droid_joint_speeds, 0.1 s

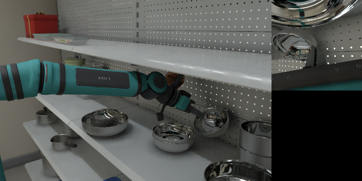R joints 8 -9 109 -31 27 26, 727 -144 108, 77 -34 -54, 31 94 -15, 4. Camera 25 -695 430, 57 78 -26, 81 -59 0

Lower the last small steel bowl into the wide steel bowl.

[0.00, 0.00, 0.00, 0.00, 0.00, 0.00, 1.00]
